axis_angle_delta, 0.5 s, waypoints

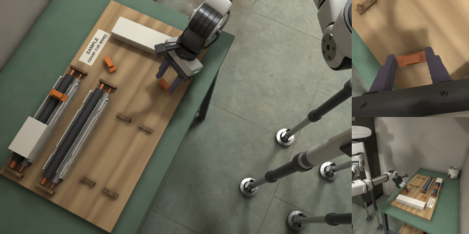R 572 253 59, 14 51 -85, 96 -26 0, 45. Base. Camera 314 538 961, 18 -23 -96, -79 -62 0

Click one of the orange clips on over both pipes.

position: 0.0 0.3 -1.4; rotation: 0.52 -0.35 -0.78 0.1; gripper: 0.5
base: 0.0 0.0 0.0
